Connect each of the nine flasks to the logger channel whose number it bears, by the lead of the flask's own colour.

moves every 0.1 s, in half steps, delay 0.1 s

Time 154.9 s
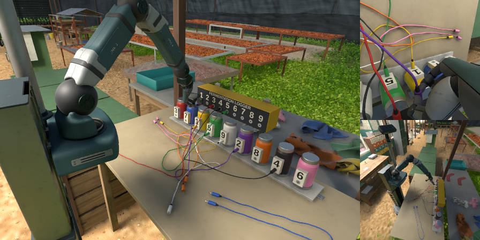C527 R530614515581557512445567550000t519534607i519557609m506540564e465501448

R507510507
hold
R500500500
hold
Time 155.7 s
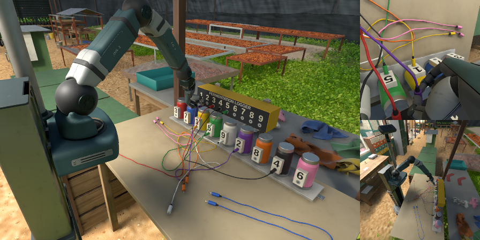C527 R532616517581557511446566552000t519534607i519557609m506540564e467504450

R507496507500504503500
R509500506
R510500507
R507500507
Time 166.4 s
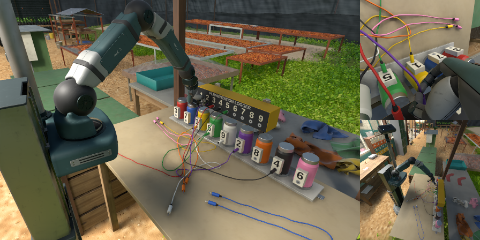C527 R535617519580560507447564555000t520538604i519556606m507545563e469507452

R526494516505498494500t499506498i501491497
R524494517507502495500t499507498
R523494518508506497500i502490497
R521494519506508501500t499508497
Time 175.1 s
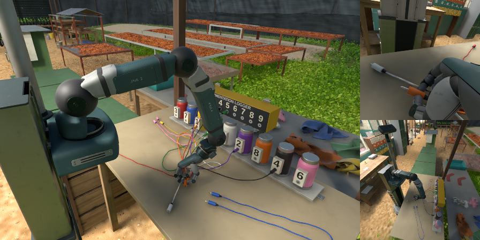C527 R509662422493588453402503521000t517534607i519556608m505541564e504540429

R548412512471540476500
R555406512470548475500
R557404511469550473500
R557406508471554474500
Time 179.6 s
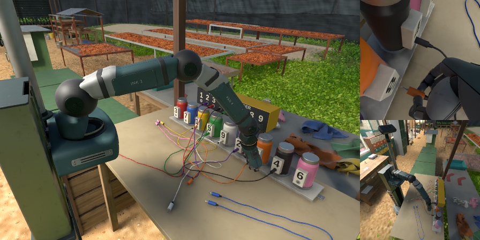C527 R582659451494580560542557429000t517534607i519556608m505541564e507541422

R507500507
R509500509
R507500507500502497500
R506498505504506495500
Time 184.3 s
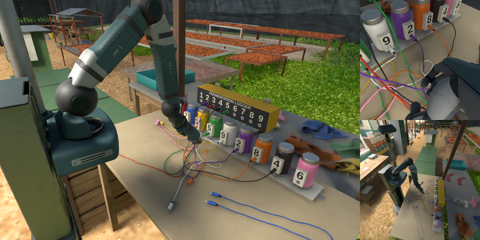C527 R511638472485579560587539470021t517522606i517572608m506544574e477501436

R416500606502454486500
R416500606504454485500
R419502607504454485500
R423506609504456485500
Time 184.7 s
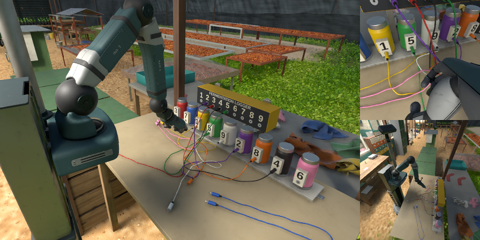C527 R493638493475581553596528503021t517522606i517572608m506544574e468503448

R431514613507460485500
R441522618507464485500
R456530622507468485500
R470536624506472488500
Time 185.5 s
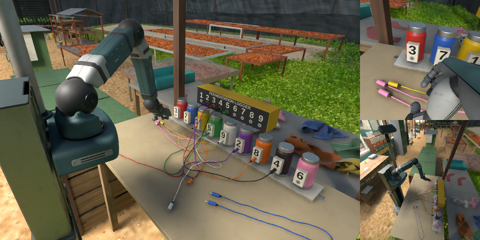C527 R472651545468584544585505553021t517522606i517572608m506544574e454528474

R491544570504488492500
R494544551504492495500
R496540530
R498534511
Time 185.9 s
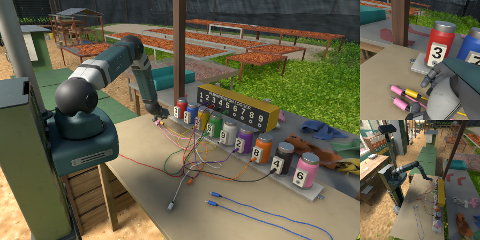C527 R470659558469584544580499559021t517522606i517572608m506544574e453538478

R500518503
hold
hold
R502500499
hold
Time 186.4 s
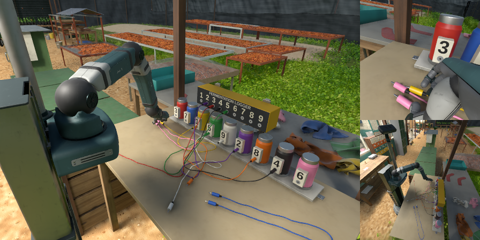C527 R470663560468584544580499559021t517522606i517572608m506544574e453543479

hold
R490502531500496500500t501505500i501495500
R481504563500494500500
R476504571500492500500
R480504561500494500500i500498500
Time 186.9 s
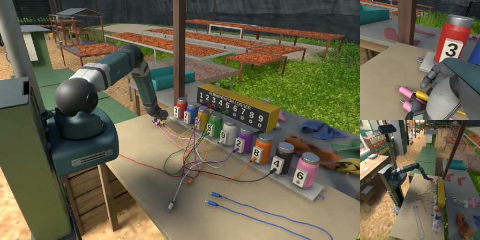C527 R467664567467584544579499561016t517525606i517568608m506544574e451546481

R488516538500496500500t500501500
R494528519t500502499i501495498m500500499
R499530508t500501500i500499500m500500501
R500526500m500500501
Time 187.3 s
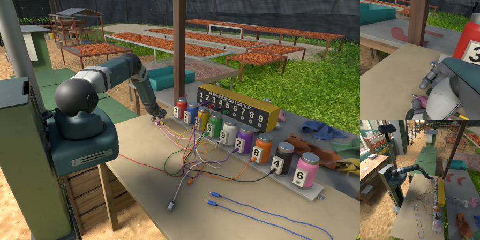C527 R464668576466584542577499564011t518528606i518564607m506544573e448557482

R506514488i499502501
R510506476500502500500
R511502475500504500500
R510500476
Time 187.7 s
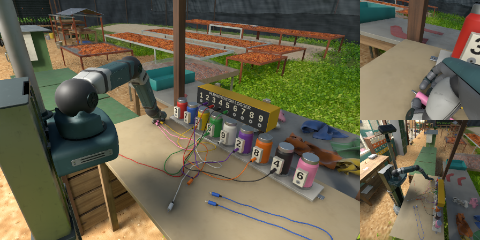C527 R466671573466584543577499563012t518528606i517566608m506544574e450556482

R507500485500502500500
R504500495
hold
hold
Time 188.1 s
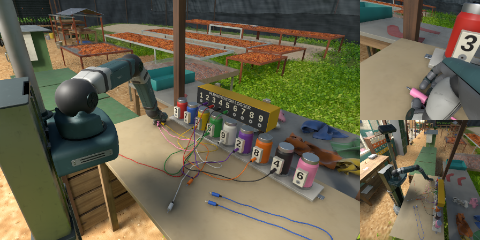C527 R467671571467584543578499562012t518528606i517566608m506544574e450555482

hold
hold
hold
R499502491t500505500i501495500
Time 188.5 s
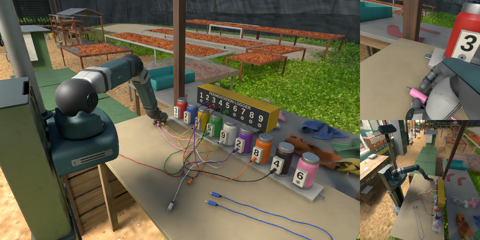C527 R467671571467584543578499562012t518528606i517566608m506544574e450555482

R497502482
R498502487501502502500i501495500
Ri500495500
Rt500498500i500498499
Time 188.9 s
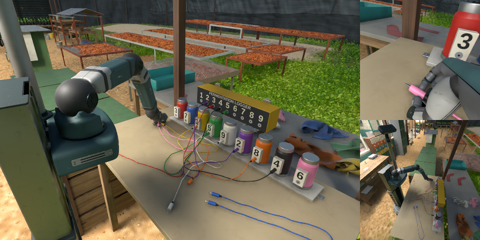C527 R467671568467584544579499562005t518533606i518561608m506543574e451554482

Rt500507496i501491495m500500498
Rt501516491i503485490m500500497
Rt502520488i504482488m500500497
Rt502516492i503485491m500500497
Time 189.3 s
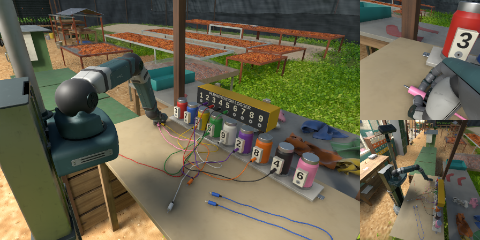C527 R467671568467584543579499562001t518535604i519558607m506544572e451554482

Rt502514494i502485492m500500497
Rt502512494i503486492m500500497
Rt502510495i502487493m500500497
Rt502513494i503486492m500500497
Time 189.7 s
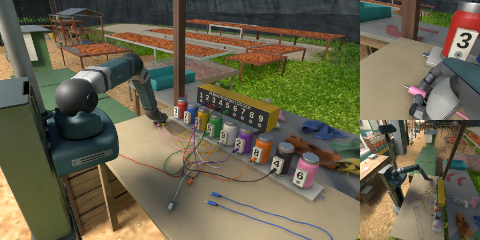C527 R467671568467584544579499562000t518536605i518558607m506544568e451554482

Rt501509496i501489494m500500497
Rt501508496i499490495m500500497
Rt502510495i502489494
Rt502509496i502490495m500501498
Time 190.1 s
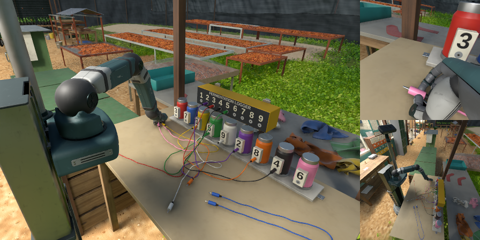C527 R467671569467584544579499562001t517535605i518558607m506544564e450554482

Rt502511494i502488493
Rt502514493i503486492
Rt503516492i504484490m500498500
Rm499496501
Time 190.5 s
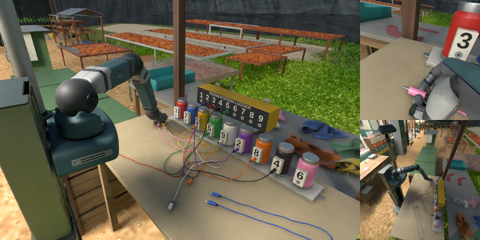C527 R467671569467584544579499562001t518535605i518558607m506545563e450554482

R500502500
hold
Rm500499500
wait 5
R500486500
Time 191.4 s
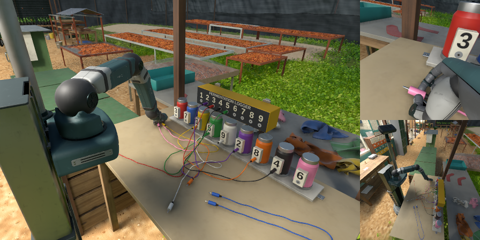C527 R467671569467584544579499562000t518535605i518558607m505540564e450554482

R499470496
R503456480498502501500
R509452457498504501500
R515450431500508503500
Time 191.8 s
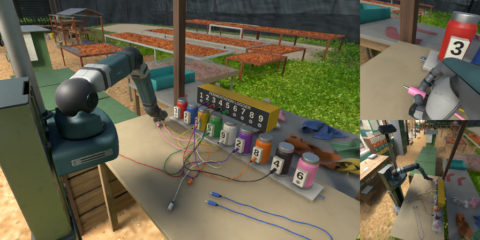C527 R467664565467584543579500561000t518535605i518558607m505540564e451548481

R517452410498510504500
R519454396496512505500
R520454390496514505500
R522454389496516505500
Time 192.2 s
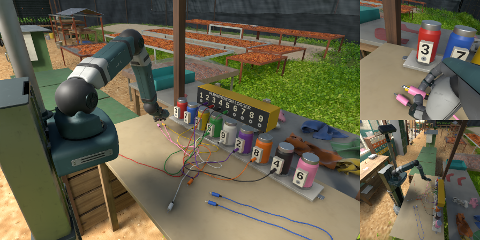C527 R472652542469583545585503553000t518535605i518558607m505540564e455526473

R521456387496516505500
R522458386497518507500
R526460388497520507500
R533464388497522507500
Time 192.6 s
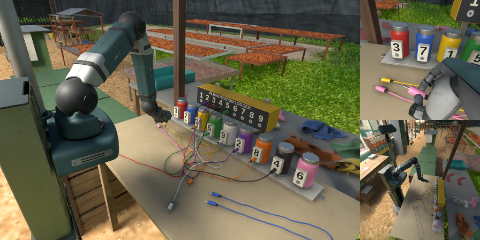C527 R477643517472583548591508540000t518535605i518558607m505540564e459512463

R542472389497526507500
R553482391497528507500
R561490393497532507500
R570496394497534507500
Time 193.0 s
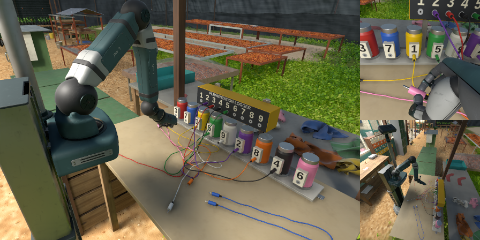C527 R488638494479582552597513520000t518535605i518558607m505540564e467505452

R574500396497536507500
R576500397499538506500
R576500397499540506500
R576500397499540506500
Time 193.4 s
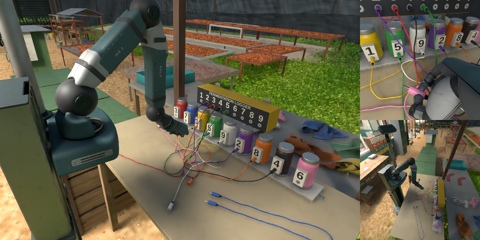C527 R503638473490582556598518492000t518535605i518558607m505540564e477503440

R575502395499540506500
R577502394500540507500
R578500396500540507500
R580500394499538506500
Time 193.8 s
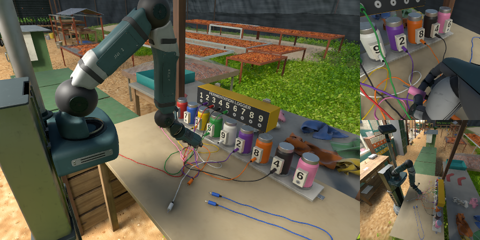C527 R519638451502581558590523464000t518535605i518558607m505540564e484502426

R581500396501536504500
R583500399502536506500
R587502404502534506500
R596508415501530504500
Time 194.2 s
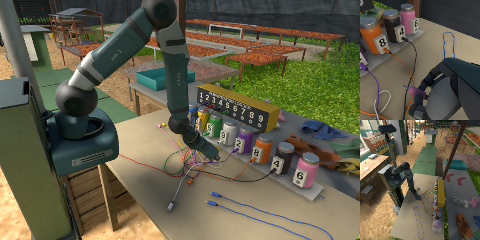C527 R537638431513581557577528443000t518535605i518558607m505540564e489503412

R604514426501524504500
R612518440501520504500
R616522452502516503500
R616524459502514503500
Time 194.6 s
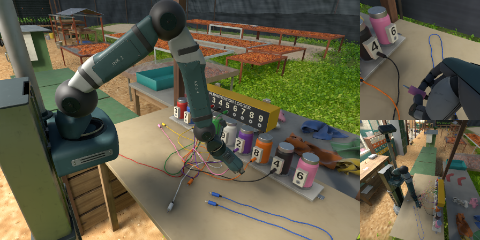C527 R558641420519580556567531433000t518535605i518558607m505540564e494508406

R617524464502512503500
R617524464502512503500
R618524466502510503500
R613524469501510502500
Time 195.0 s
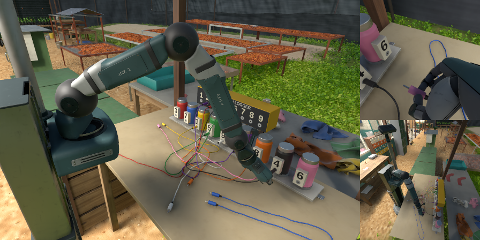C527 R583647413521580556560535428000t518535605i518558607m505540564e503521402

R604524473501508502500
R591526482501506502500
R577530494
R558532506
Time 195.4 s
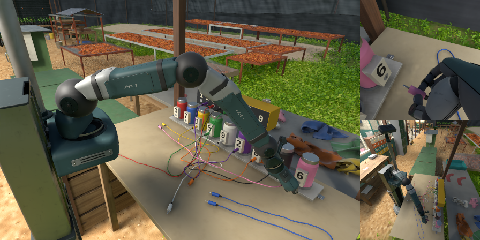C527 R607653409522580556555538426000t518535605i518558607m505540564e511543400

R542530514502498499500
R529526516
R519520513499498498500
R510510507
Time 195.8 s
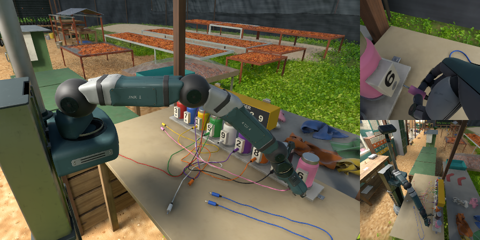C527 R614659412521580557556538426000t518535605i518558607m505540564e512556401

hold
hold
R498498501497494507500
R500500503495490513500
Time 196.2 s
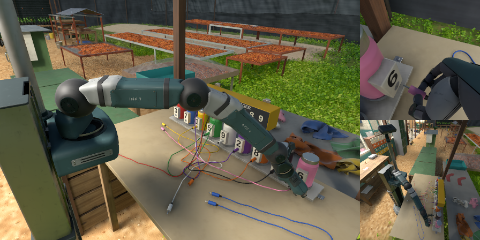C527 R614659413518581556557538427000t518535605i518558607m505540564e512558401

R502500503495488513500
R502500503495490511500
R502500503497494507500
R505500504
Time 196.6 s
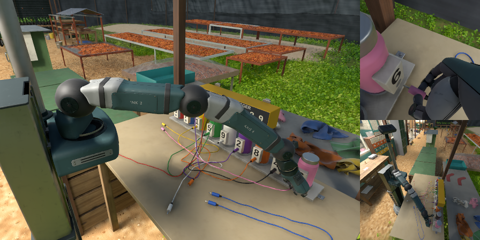C527 R614659413508584554559540429000t518535605i518558607m505540564e512562402

R507500507
R509500509
R507500507
R508498504
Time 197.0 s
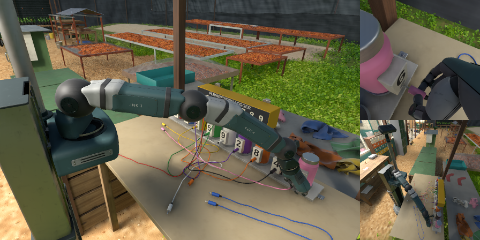C527 R615660414508584554559540430000t518535605i518558607m505540564e512567402

R506500505502502499500
R506500505
R503498505500500497500
hold
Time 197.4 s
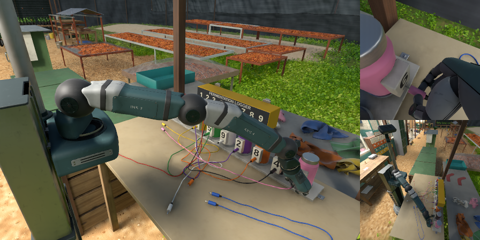C527 R617660415509583555558540429000t518535605i518558608m505540564e512569403

hold
hold
R509498506500500497500
R513496508
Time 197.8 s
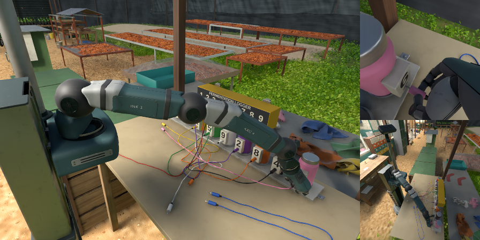C527 R617659415509583555558540429000t518535605i518558608m505540564e512569403

R513496511501502494500
R514496512504504492500
R514496512503504493500
R515496514502502496500
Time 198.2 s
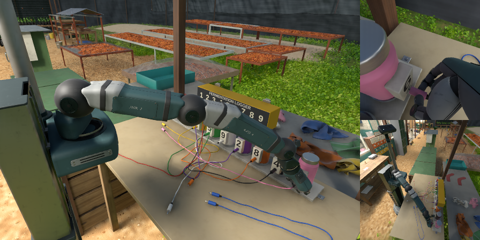C527 R619659416514581556558539429000t516536605i518558608m505540564e511571403

R512496514502502496500
R511492512502502496500
hold
hold
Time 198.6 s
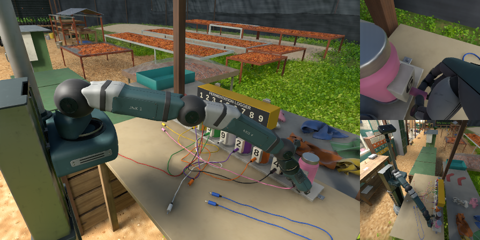C527 R619659417517580557557540428000t515536605i518558608m505540564e511571403

R509494509t504512495i503487493
R507496507500500500500t502504498i501495498
R505498504t500499500i500501500
R501498502t500496502i499503500
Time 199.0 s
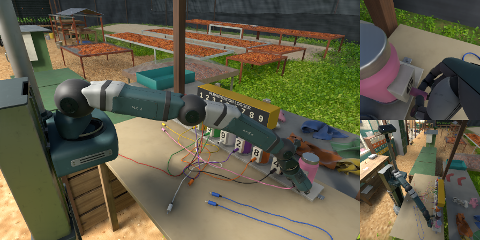C527 R620659417517580557556540428000t515535605i518559608m505540564e511571403

R498494497t500494502i499504500
R496488491t500487501i498513499m500501505
R496478483500502500500t501490501i498514499m501502507
R492474479i499508499m501502507
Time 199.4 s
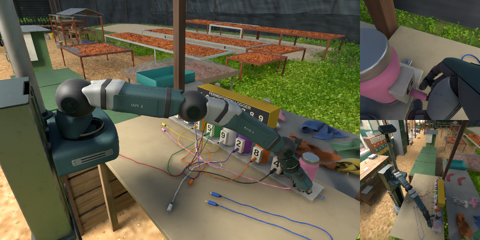C527 R619657416517580557556539427018t515524607i517571608m506541568e512565403

R480472482500502500500t501498500i500501500m500502505
R465470485499500498500m500502504
R448470493499498498500t501500499
R434474500497496500500
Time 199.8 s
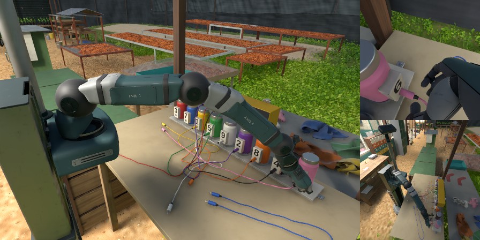C527 R612650412519581556556538427021t516522607i517572608m506544574e511547401

R424478507497494500500
R415482511497494500500
R406482513498492497500
R397480514498492497500
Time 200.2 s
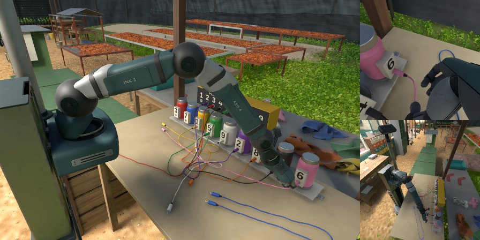C527 R594646414518581556561535429021t517522606i517572608m506544574e506528402

R388478515497492500500
R383476519496490498500
R380478528496486498500
R380480538496484498500
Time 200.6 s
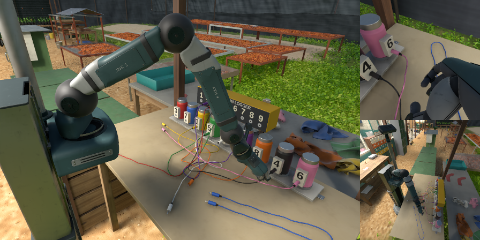C527 R569640418516582555567532433021t517522606i517572608m506544574e497512404

R387486555495478496500
R397492573495474496500
R408496588497470495500
R413500599495466493500
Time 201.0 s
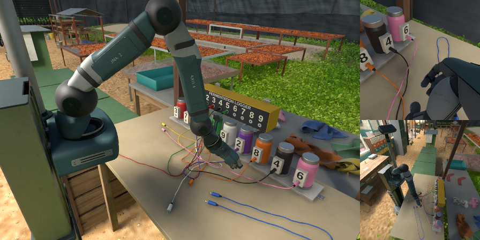C527 R546638431510584554580526445021t517522606i517572608m506544574e490504412

R418500605495464493500
R420502606497462495500
R420502606497460495500
R418502605497460492500
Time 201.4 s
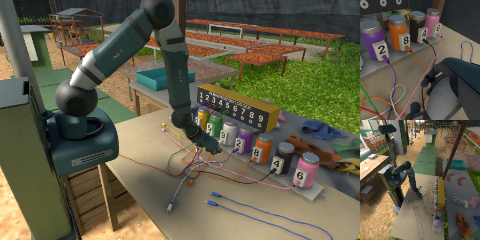C527 R530638450500585553592521466021t517522606i517572608m506544574e486503421

R416502606499460491500
R417502608500460493500
R420502608498458494500
R421506610500458493500
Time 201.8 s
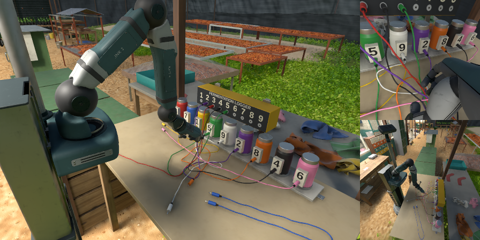C527 R512638471490586549599514495021t517522606i517572608m506544574e480503435

R425512612501460492500
R430520616500460493500
R438528617500462493500
R444536618501466492500
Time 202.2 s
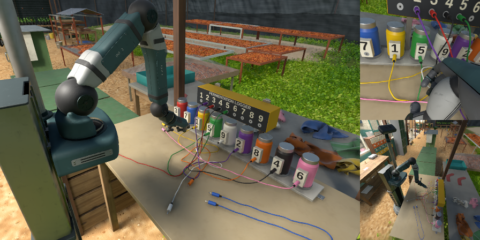C527 R495642497481588543596507528021t517522606i517572608m506544574e470508452

R450540619503468493500
R453542617503470493500
R458542606503474493500
R463542593501478494500
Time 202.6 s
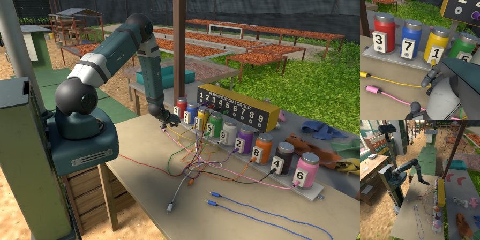C527 R486650518477589540589502546021t517522606i517572608m506544574e465517463

R471544570502484496500
R479544549503490498500
R488540528502494499500
R494534512
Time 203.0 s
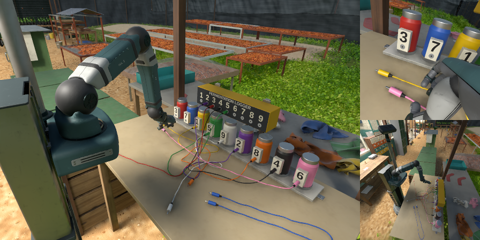C527 R481659532475589538583499555021t517522606i517572608m506544574e461528471

R498520504
hold
hold
hold
R493506535500496500500t500505500i500495500
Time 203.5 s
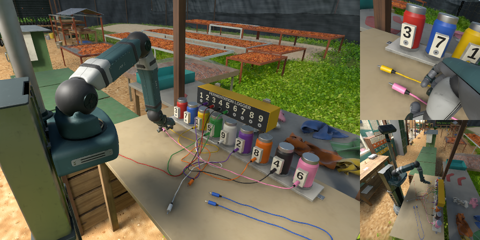C527 R480663533475589538583499556021t517522606i517572608m506544574e461533473

R485514565500492500500
R486526549500494500500i500495500
R493532522i501495500
R499530506i501495500
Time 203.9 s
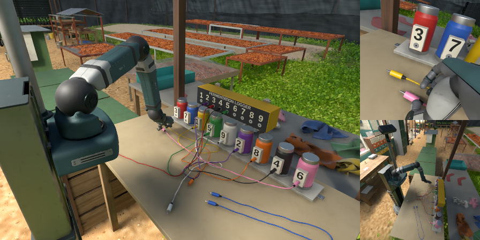C527 R478666542474589537581499559015t517526606i517568608m506544574e459538476

R500524500t501502500i501495500
R499514498t501503500i501495500
Rt500504500i500495500
Rt500504500i500495500
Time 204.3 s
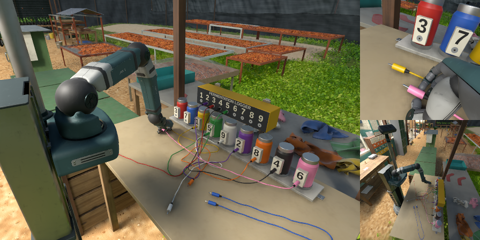C527 R477671543474589537581499559009t518529606i518562608m506544574e459543477

Rt500504500i500495500
Rt500504500i501495500
Rt500503498i501496497
Rt501511494i502489492m500500497
